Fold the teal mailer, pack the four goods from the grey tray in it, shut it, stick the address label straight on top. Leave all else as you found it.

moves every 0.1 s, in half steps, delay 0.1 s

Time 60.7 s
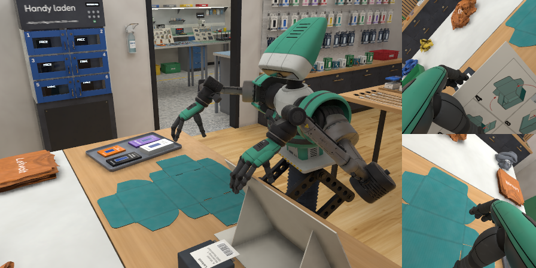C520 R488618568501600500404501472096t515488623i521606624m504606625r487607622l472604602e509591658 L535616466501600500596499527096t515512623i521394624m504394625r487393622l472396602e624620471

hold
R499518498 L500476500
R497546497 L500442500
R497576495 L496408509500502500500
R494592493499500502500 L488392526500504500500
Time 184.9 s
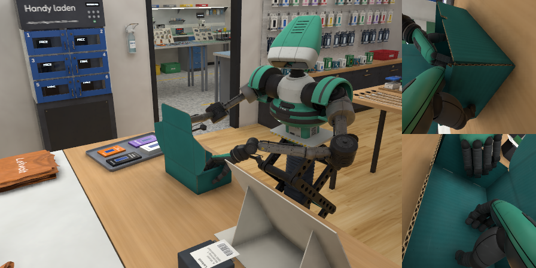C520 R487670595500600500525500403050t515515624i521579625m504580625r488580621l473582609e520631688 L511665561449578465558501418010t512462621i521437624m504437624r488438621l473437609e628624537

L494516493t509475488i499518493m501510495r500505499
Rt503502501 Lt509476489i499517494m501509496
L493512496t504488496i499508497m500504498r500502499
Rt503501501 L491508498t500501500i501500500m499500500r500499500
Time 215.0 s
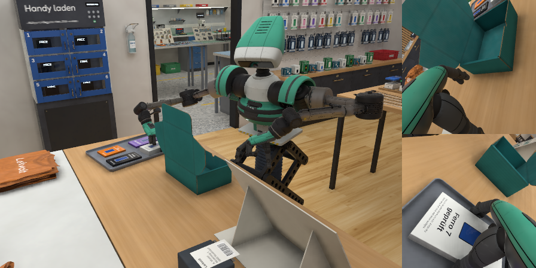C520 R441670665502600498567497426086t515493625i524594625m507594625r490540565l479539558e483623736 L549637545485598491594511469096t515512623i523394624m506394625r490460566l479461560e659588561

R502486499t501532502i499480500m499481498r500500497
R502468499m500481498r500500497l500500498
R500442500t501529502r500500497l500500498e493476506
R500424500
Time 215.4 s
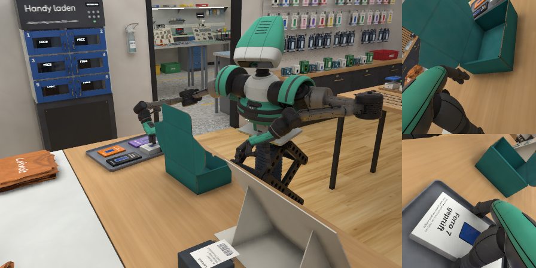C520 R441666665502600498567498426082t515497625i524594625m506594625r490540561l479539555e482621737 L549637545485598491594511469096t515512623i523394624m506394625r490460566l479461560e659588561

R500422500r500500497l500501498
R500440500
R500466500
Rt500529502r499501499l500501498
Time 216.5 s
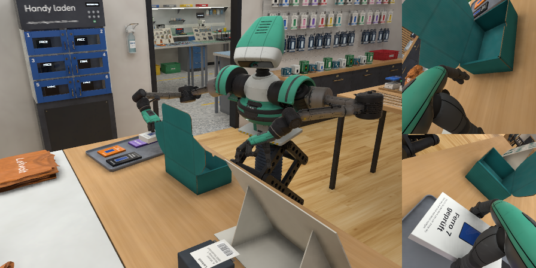C520 R441652665502600498567498426082t515496625i524594625m507594625r490542556l478542551e481617737 L549637545485598491594511469096t515512623i523394624m506394625r490460566l479461560e659588561

hold
R500498500
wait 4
R522496480500510500500
R543492458500522500500
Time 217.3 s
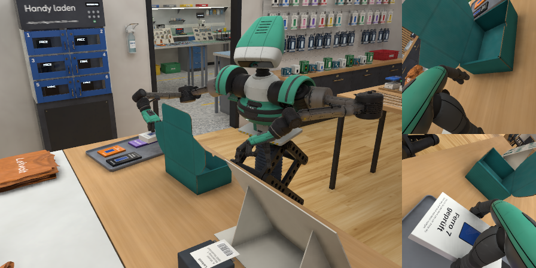C520 R442652664502600498566498425082t515496625i524593625m507594625r490543556l478542551e481617738 L549637545485598491594511469096t515512623i523394624m506394625r490460566l479461560e659588561

R563484440500540500500
R569472432498554501500
R573456431498562501500e515454544
R570444434498564501500e508450531
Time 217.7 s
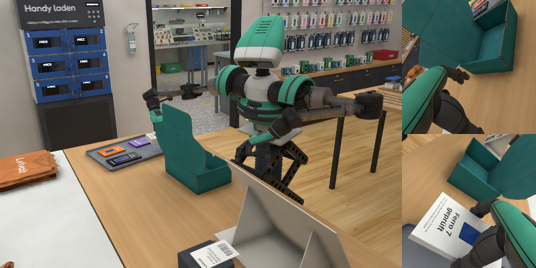C520 R455648651501600499538498407082t515496625i524593625m507594625r490543556l478542551e484612744 L549637545485598491594511469096t515512623i523394624m506394625r490460566l479461560e659588561

R565440431498566499500
R561446426496566499500
R559458418498566499500
R558468413498564501500
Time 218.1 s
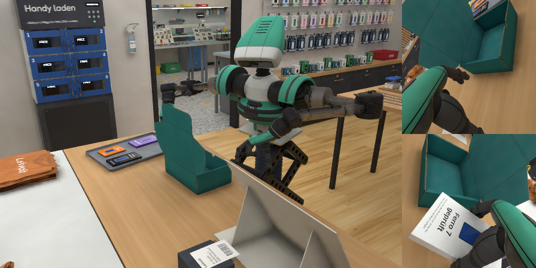C520 R468638637500600499493499400082t515496625i524593625m507594625r490543556l478542551e482612742 L549637545485598491594511469096t515512623i523394624m506394625r490460566l479461560e659588561

R556474407498566501500
R554480405498566501500
R553486403498566501500
R553490401498566501500
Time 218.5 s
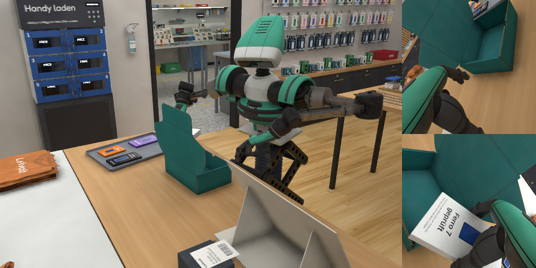C520 R477635621500600498455498411082t515496625i524593625m507594625r490543556l478542551e476621724 L549637545485598491594511469096t515512623i523394624m506394625r490460566l479461560e659588561

R553496401498566501500
R551502402500562500500
R550514406501544502500
R549526409501526502500
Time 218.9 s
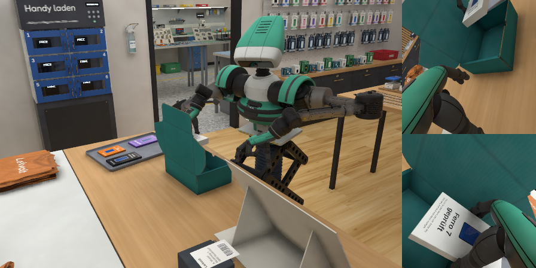C520 R488635599499600498420498440082t515497625i524593625m507594625r490543556l478542551e477627684 L549637545485598491594511469096t515512623i523394624m506394625r490460566l479461560e659588561

R540550423
R529572439
R514594465500500500500t501527502i498479500m499481498e518530497
R505600486e511532518
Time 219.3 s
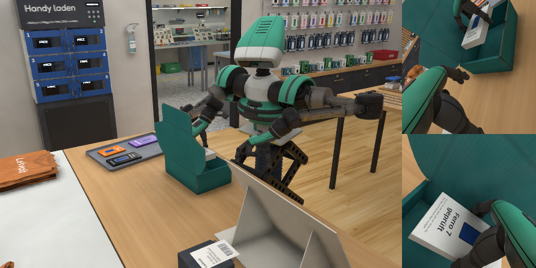C520 R494646586498600499417498444082t515496625i524593625m507594625r490543556l478542551e482629674 L549637545485598491594511469096t515512623i523394624m506394625r490460566l479461560e659588561

R498592499e507530527
R498574501
R498556501
R501544502
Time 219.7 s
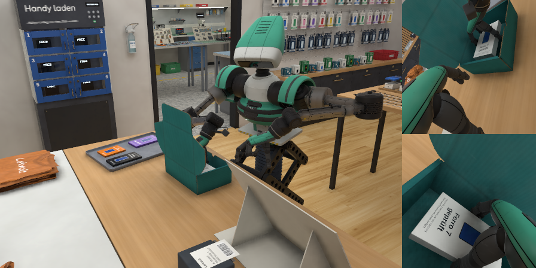C520 R494665585498600499417498444082t515496625i523593625m506593625r490543556l478542551e485636678 L549637545485598491594511469096t515512623i523394624m506394625r490460566l479461560e659588561

R501532502
R500522500t500520503i499485501m500486499
Rt500507501i500495500m500495500
Rt500501500i500501500m500501500
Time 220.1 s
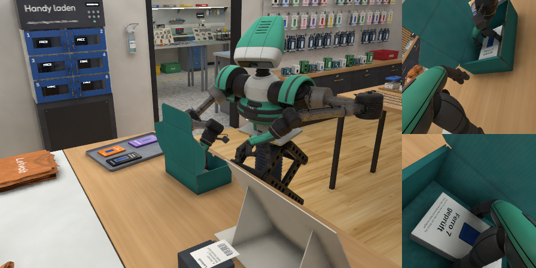C520 R494670585498600499417498444085t515494625i523593626m506593626r490543556l478542551e485638679 L549637545485598491594511469096t515512623i523394624m506394625r490460566l479461560e659588561

Rt500501500i500501500m500501500
Rt500499500i500502500m500502500
Rt500498500i500502500m500502500
Rt500496499i500506500m500507500r500499501l500499501
Rt501496499i500509499m500510500r500499502l501497503
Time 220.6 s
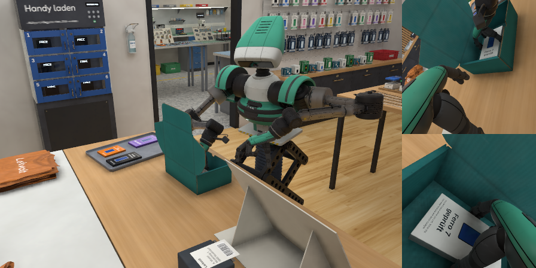C520 R494670586498600499417497444089t515492624i523596625m506596626r490543556l478542551e485638679 L549637545485598491594511469096t515512623i523394624m506394625r490460566l479461560e659588561

Rt501496499r500498506l500499504
Rt500498499r500499504l500499503
Rl501500505
Rr500498503l501499504
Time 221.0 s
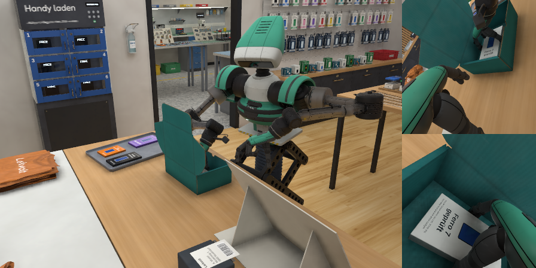C520 R494670585498600499417497444096t515487623i523605624m506606626r490541561l478540554e485638679 L549637545485598491594511469096t515512623i523394624m506394625r490460566l479461560e659588561

Rr500498503l501500504
Rt500501501r500499503l500500502
hold
Rt500502501r500501501
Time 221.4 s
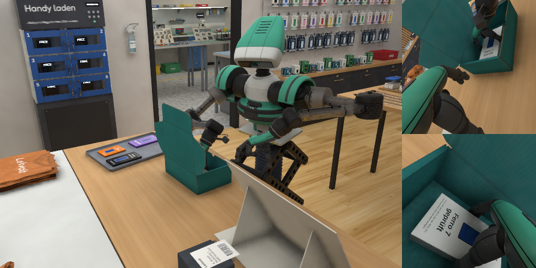C520 R494670586498600499417498444096t515487623i523605624m506606626r490539564l479539559e485638679 L549637545485598491594511469096t515512623i523394624m506394625r490460566l479461560e659588561

Rt500501500r500501501
Rr500501501
Rt500499500
Rr500500501
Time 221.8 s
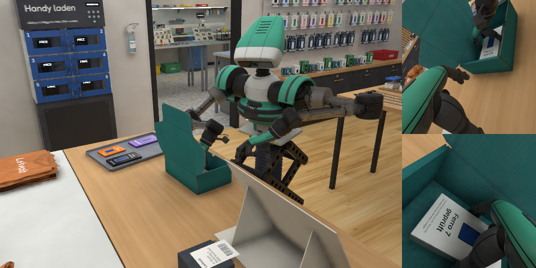C520 R494670586498600499417498444096t515489623i523605624m506606626r490540565l479539559e485638679 L549637545485598491594511469096t515512623i523394624m506394625r490460566l479461560e659588561

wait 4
R501496502
R501478502
R500454500
R502420501e487472481
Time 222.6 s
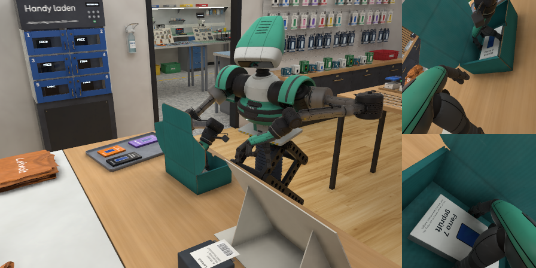C520 R494666586498600499417498444096t515488623i523605624m506606626r490540566l479539559e485637678 L549637545485598491594511469096t515512623i523394624m506394625r490460566l479461560e659588561

R503396505e483464475
R497384521e479460485
R486388541t500501501i500499501m500498500e476464502
R464412569e469472539
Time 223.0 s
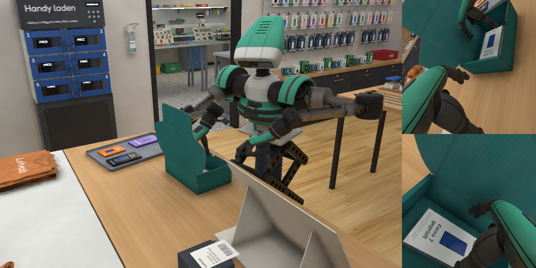C520 R493644589498600498418497444096t515488623i523605624m506606626r490540566l479539559e481629676 L549637545485598491594511469096t515512623i523394624m506394625r490460566l479461560e659588561

R448440594m500499500e464484577
R438468609502488499500
R433484615502474499500
R426496612502458499500
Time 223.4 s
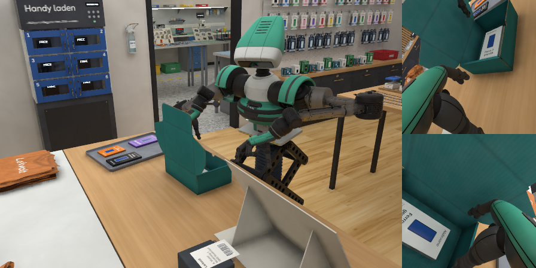C520 R484636606498600498421497439096t515490623i523602626m506604626r490540566l479539559e476627689 L549637545485598491594512469096t515512623i523394624m506394625r490460566l479461560e659588561

R423498609502448499500
R428502614502440499500
R436506618500438500500e545402695
R438510618500438500500e558360675
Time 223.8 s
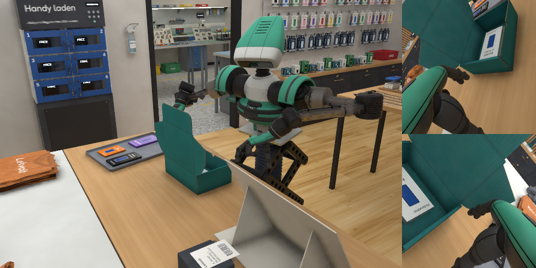C520 R468636632499600498453498412096t515490623i523602626m506604626r490540566l479539559e479616735 L549637545485598491594512469096t515512623i523394624m506394625r490460566l479461560e659588561

R434512610500440500500
R427514602500442500500
R420516597500444500500
R414520599500444500500
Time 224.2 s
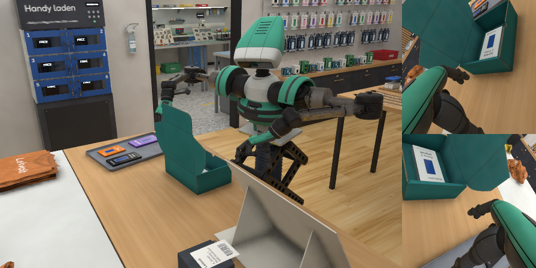C520 R457638650499600498487498401096t515490623i523602626m506604626r490540566l479539559e488591753 L549637545485598491594511469096t515512623i523394624m506394625r490460566l479461560e659588561

R410522600499442498500
R408520600499438498500
R408520598502438499500
R408518600502438499500
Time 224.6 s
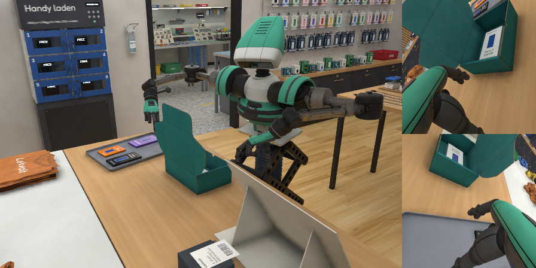C520 R439642670500600496527496404096t515490623i523602626m506604626r490540566l479539559e489590753 L549637545485598491594511469096t515512623i523394624m506394625r490460566l479461560e659588561

R412518597504440499500e448602419
R429514578504450499500e452564418
R452510554506462498500
R477506529506478498500
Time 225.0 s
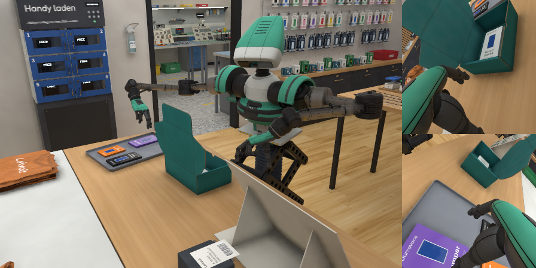C520 R422644688501600496562496422096t515490623i523602626m506604626r490540566l479539559e478609738 L549637545485598491594511469096t515512623i523394624m506394625r490460566l479461560e659588561

R492504510
hold
hold
hold
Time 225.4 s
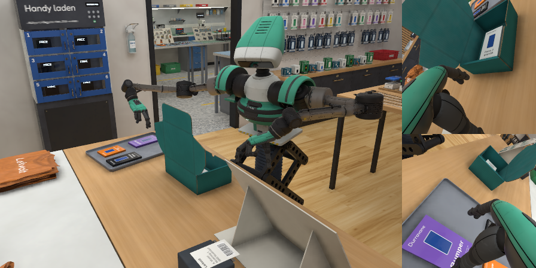C520 R421645690502600497565497424096t515490623i523602626m506604626r490540566l479539559e477610735 L549637545485598491594511469096t515512623i523394624m506394625r490460566l479461560e659588561

R500522500t500499500i500503499m500501500
R502546501t500498500i500504499m500502500
R502568501
R502572501500502500500
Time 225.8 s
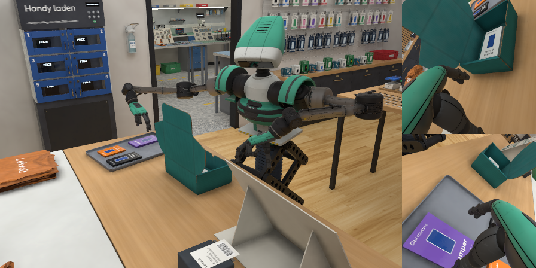C520 R421651690502600498565497424096t515489623i523605625m506606626r490540566l479539559e477611735 L549637545485598491594511469096t515512623i523394624m506394625r490460566l479461560e659588561

R501568502
R501556502
R500546500
R500540500
